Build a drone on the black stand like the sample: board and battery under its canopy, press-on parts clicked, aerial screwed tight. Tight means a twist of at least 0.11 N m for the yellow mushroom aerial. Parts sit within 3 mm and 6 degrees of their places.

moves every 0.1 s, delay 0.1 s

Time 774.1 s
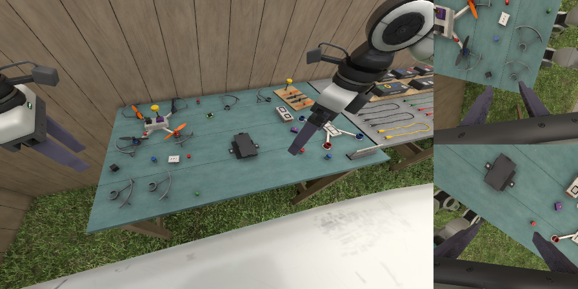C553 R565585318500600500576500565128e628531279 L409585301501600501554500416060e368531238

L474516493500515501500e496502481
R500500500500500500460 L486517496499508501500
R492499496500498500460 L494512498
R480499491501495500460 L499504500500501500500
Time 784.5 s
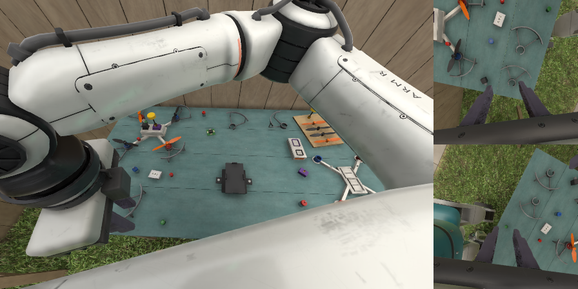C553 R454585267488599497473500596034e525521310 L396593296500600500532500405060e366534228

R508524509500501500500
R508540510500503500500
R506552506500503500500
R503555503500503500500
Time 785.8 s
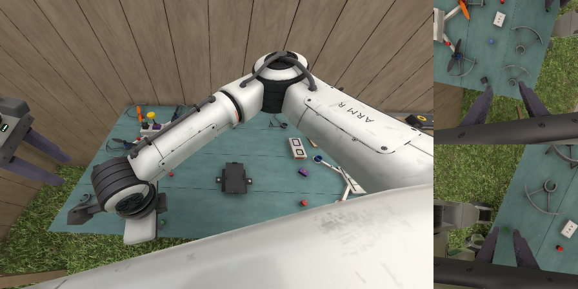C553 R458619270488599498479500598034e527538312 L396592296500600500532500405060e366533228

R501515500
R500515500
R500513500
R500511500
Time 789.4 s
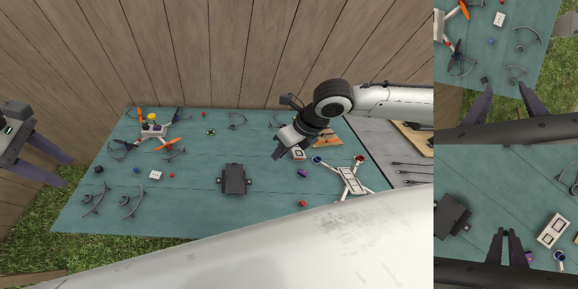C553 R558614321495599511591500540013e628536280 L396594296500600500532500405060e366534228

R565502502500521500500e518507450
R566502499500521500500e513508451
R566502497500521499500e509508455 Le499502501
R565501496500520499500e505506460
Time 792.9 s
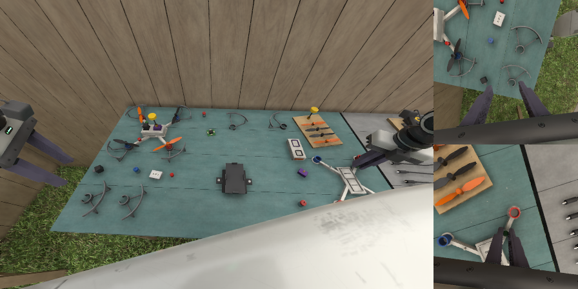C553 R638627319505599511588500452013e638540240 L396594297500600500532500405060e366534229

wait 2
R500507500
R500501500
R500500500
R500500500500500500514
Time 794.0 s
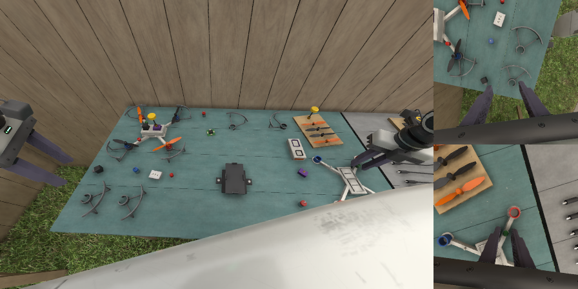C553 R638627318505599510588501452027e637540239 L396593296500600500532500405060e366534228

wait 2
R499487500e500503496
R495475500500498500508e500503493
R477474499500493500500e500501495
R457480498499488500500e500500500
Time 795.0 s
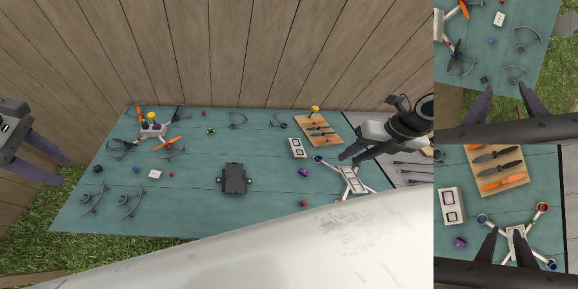C553 R614615318503599510596500472035e637539241 L396592296500600500532500405060e366534228

R435500497499485501500
R435500497499485501500
R435499497499485501500
R435499497498485501500e485494556
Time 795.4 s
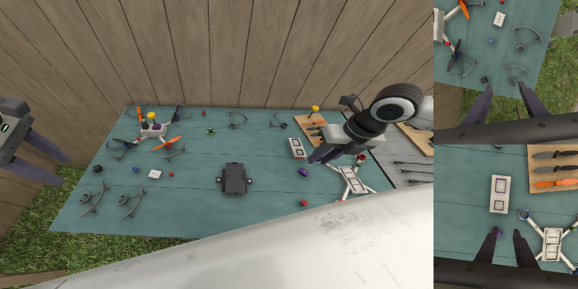C553 R586615316501600509600500494035e636537256 L396592296500600500532500405060e366534228

R435500497498485501500e477491560 Le501498500
R436500497499485500500e469491561
R436500497499486500500e462493560
R435499497499485501500e456494556
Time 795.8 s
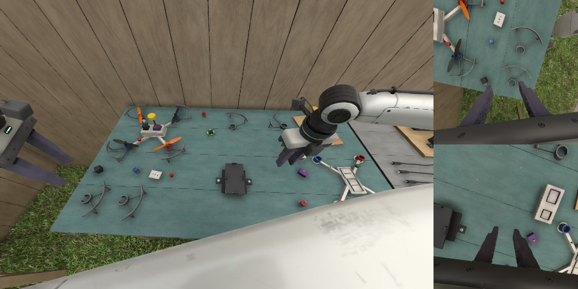C553 R557616315499600506599499517035e626535283 L396593296500600500532500405060e366534228

R435499497499485501500e450495551
R436499497499485500500e444498546
R436499497499485500500e440499540 Le501498499
R435499496499485500500e437499533
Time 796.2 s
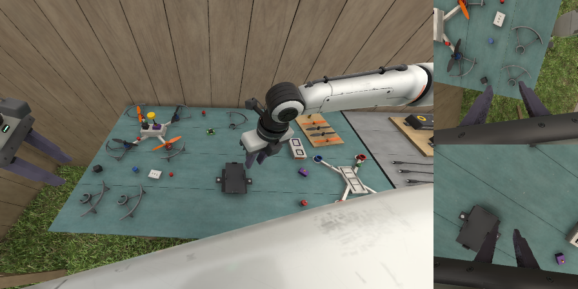C553 R529614314499600505592499539035e603532306 L396592296500600500532500405060e366534228

R435500496499485500500e437500525 Le499499500
R435500497499485501500e438502518
R436500498499485501500e438503511 Le500502499
R436499497499485500500
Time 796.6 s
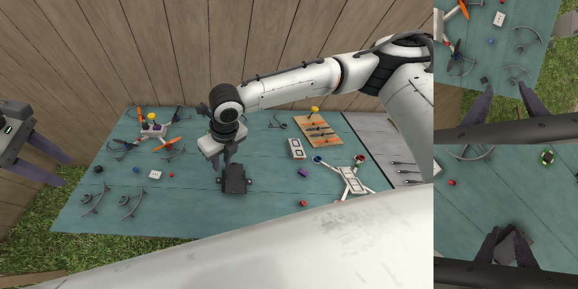C553 R501615312499600502581500558035e575533318 L396594296500600500532500405060e366534228

R436500497500485500500
R437499498500485500500
R443504497500485500500
R451508498500486500500e453506488
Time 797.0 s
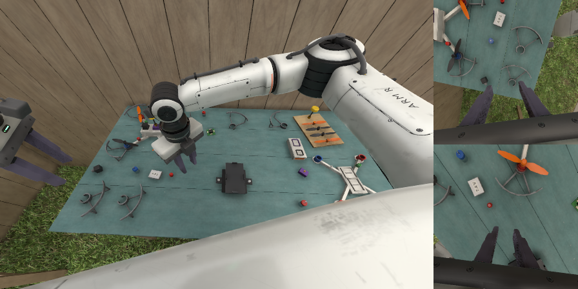C553 R473614311500600500566500575035e546535318 L396593296500600500532500405060e366534228

R468514500500490501500
R484516501
R495511501501499501500
R499504501
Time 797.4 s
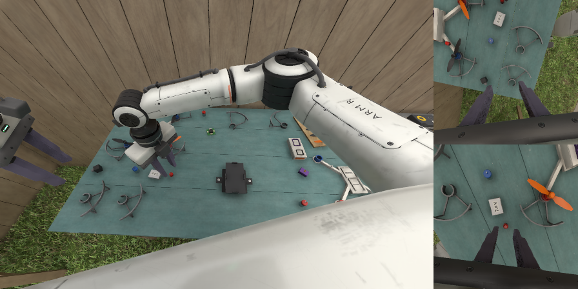C553 R458619310501600500554500584035e531538314 L396592296500600500532500405060e366533228

hold
hold
hold
hold
R501506501
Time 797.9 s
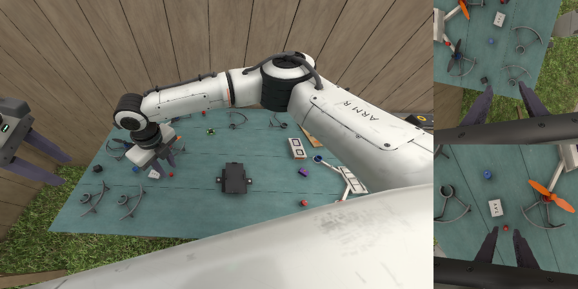C553 R457620310500600500554500584035e531538314 L396592296500600500532500405060e366534228

R501513500
R501516500
R500515500
R500513500
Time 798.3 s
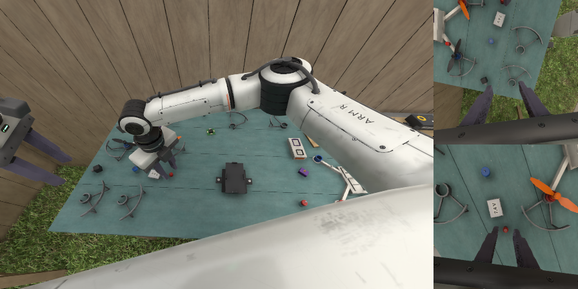C553 R458624310500600500554500584035e531541314 L396592296500600500532500405060e366534228

R500511500
R500506500
R500502500
hold
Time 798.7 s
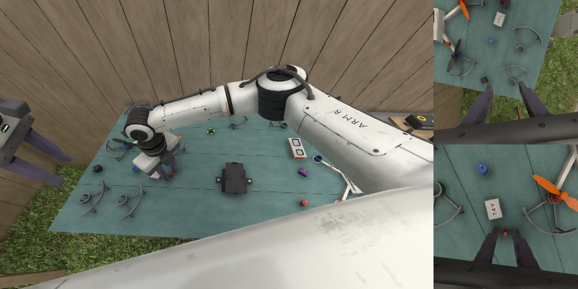C553 R458629310500600500554500584035e531544313 L396592296500600500532500405060e366534228

R500500500500500500466
hold
hold
hold
hold
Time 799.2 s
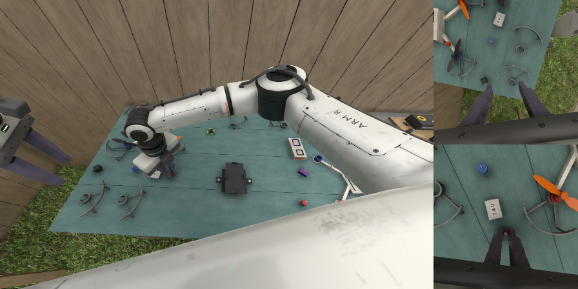C553 R458629310500600500554500584013e531544313 L396592296500600500532500405060e366534228

hold
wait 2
R501488500
R506476500500502500500
R520470501500504500500e521478509
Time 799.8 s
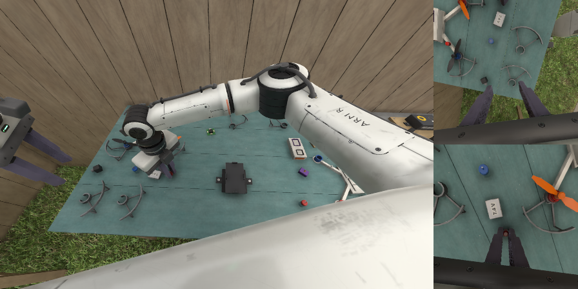C553 R458625310500600501554500584013e531543314 L396592296500600500532500405060e366534228

R536471502499507500500
R550480503499512500500
R558491503499517499500
R561496503499517499500
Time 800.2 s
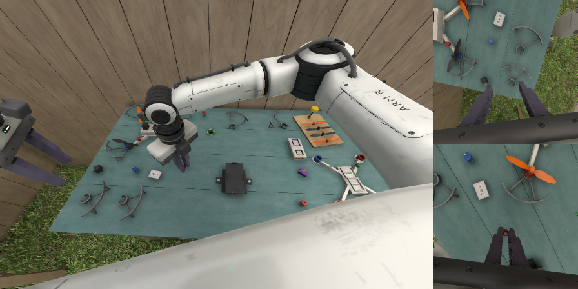C553 R475616311499600501566500575013e546535318 L396593296500600500532500405060e366534228

R562498503499515499500e560494500
R562499503500513499500e559493495
R562499503500513499500e561494489
R562499503499514499500e562495483
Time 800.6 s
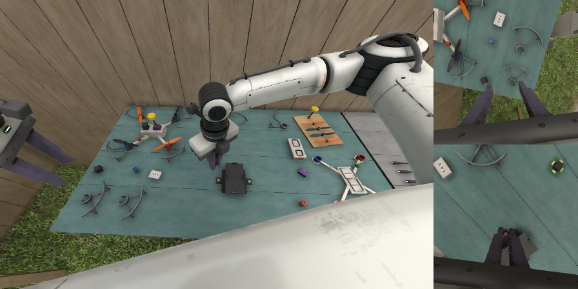C553 R502615312499600501581500559013e573533318 L396593296500600500532500405060e366534228

R563499503499514499500
R562497503500513499500
R562498503500513499500
R562498503499513499500e553500460
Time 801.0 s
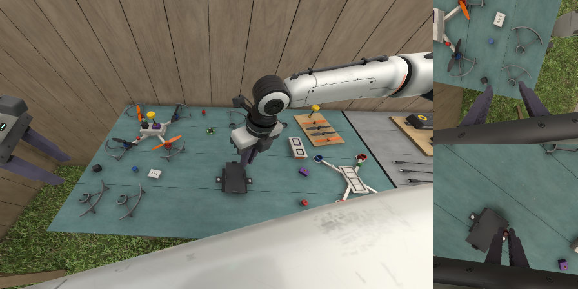C553 R529612314499600501591501541013e600530308 L396591296500600500532500405060e366533228

R562498503499513499500
R561499503500513499500
R562499503500513499500
R562498503500513499500
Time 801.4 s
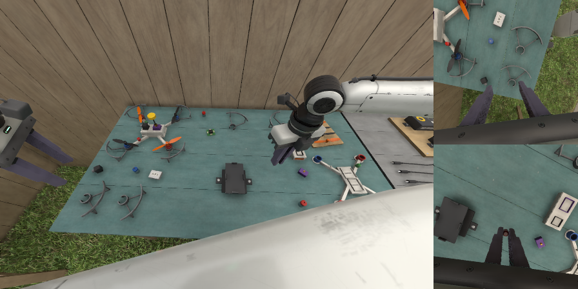C553 R556613315499600500598501522013e623533288 L396593296500600500532500405060e366534228

R561498503500514499500
R561498504500514499500
R561498504500514499500
R561499503500517499500e508507460
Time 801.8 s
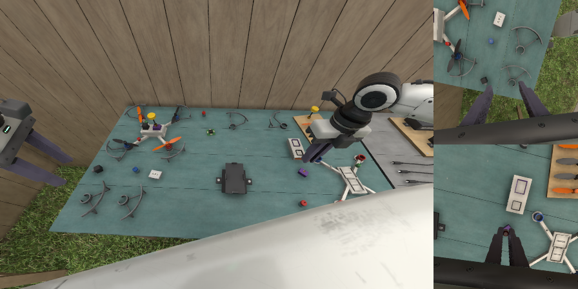C553 R583612316499600500600501501013e634536264 L396593296500600500532500405060e366534228

R560502503500519499500e505508467
R551512503500513499500e503506477
R539521502500506499500
R522521501500503499500
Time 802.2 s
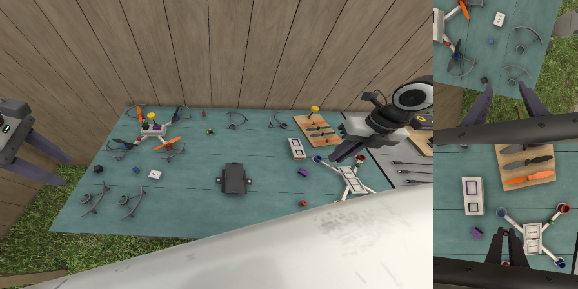C553 R607615317499600500598501480013e637539249 L396593296500600500532500405060e366534228

R509515501501502499500
R502509501
R500506500
R500504500500501500500
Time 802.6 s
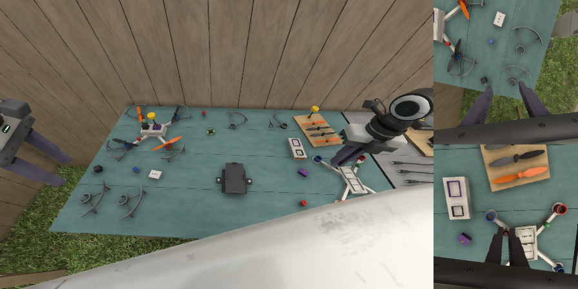C553 R611621318500600501597500477013e637539248 L396593296500600500532500405060e366534228

R500502500
R500501500
hold
hold
R500502500
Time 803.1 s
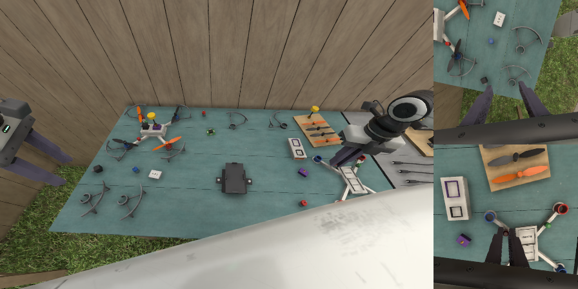C553 R611622317500600501597500476013e637539248 L396593296500600500532500405060e366534228

R500504500500500501500
R501505500
R501505500
R500505500
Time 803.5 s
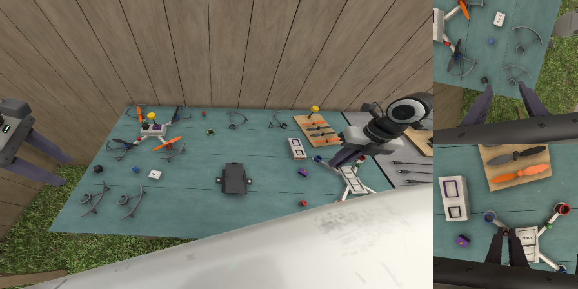C553 R612624317499600500597501476013e637539248 L396593296500600500532500405060e366534228

R500505500
R500506500
R500506500
hold
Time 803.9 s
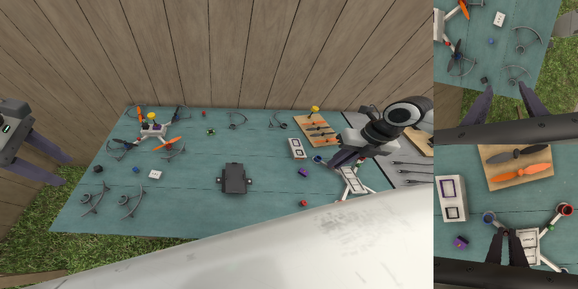C553 R612626317499600500597501476013e637539249 L396593296500600500532500405060e366534228

R500501500
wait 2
R500503500
R500506500
R500508500
R500510500
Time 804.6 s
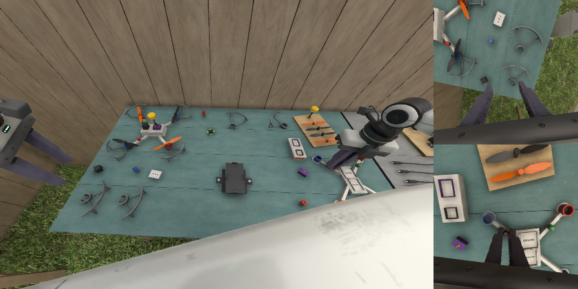C553 R612627318500600501597500476013e637538250 L396593297500600500532500405060e366534228

R500512500
R500514500
hold
hold
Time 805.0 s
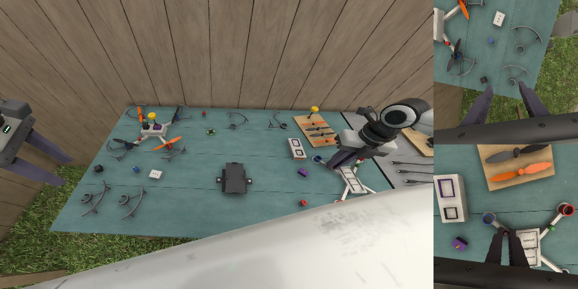C553 R612627318500600501597500476013e638538251 L396593297500600500532500405060e366534229

hold
R500507500
R500501500
R500500500
R500500500500500500513
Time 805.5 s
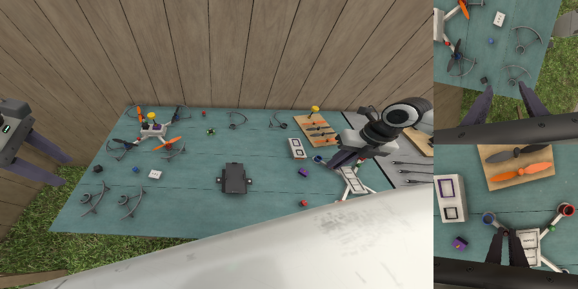C553 R612627317499600500597501476013e637538249 L396593296500600500532500405060e366534228

hold
hold
hold
hold
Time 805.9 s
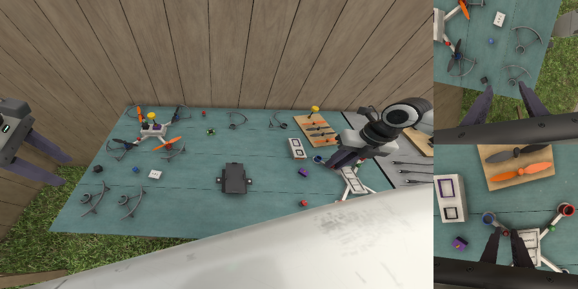C553 R612627317500600500597500476026e637538250 L396593296500600500532500405060e366534228

hold
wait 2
R500491500
R502481499500499500540
R511477492500493500540e501504482
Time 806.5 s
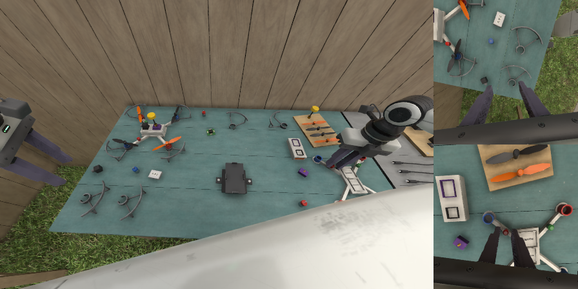C553 R612624317500600500597501477026e637538249 L396593296500600500532500405060e366534228

R520479485500488500540e501505474
R525486481499485500540e500505473
R526494482499485499524e499504477
R519503487500489499500
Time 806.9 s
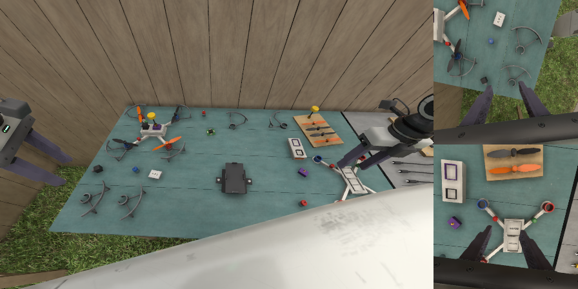C553 R620616311499600500600501495067e637540239 L396593296500600500532500405060e366534228

R511508492500495500500
R505506496500498500500
hold
hold
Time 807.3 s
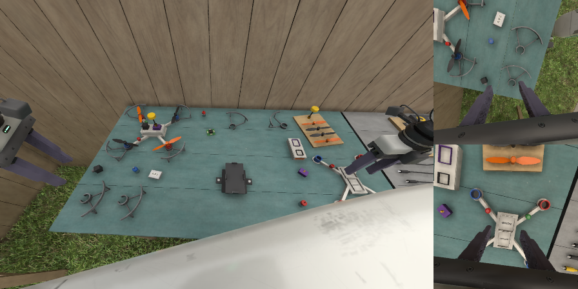C553 R625619308500600500600500503067e637541234 L396593296500600500532500405060e366534228

hold
R500507501
R500513501
R500516500
R500516499
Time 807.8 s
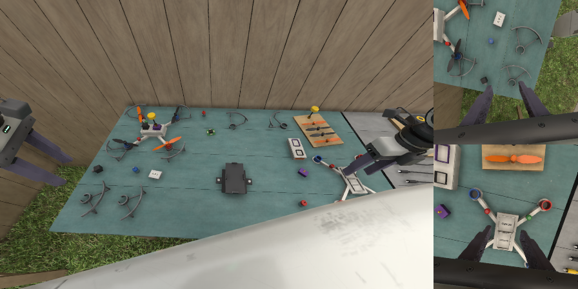C553 R625621308500600500600500503067e637541235 L396593296500600500532500405060e366534228

R500513500
R500510501
hold
R500502499
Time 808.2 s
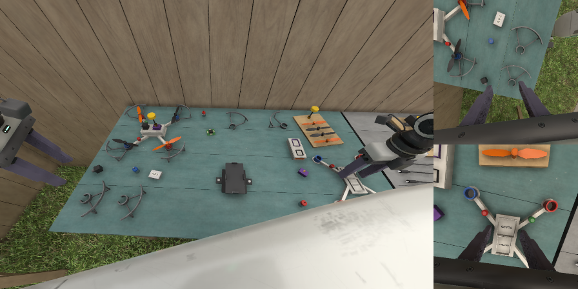C553 R625627308500600500600500503067e637540236 L396593296500600500532500405060e366534228

R500500499500500500464
R500500500
hold
hold
hold
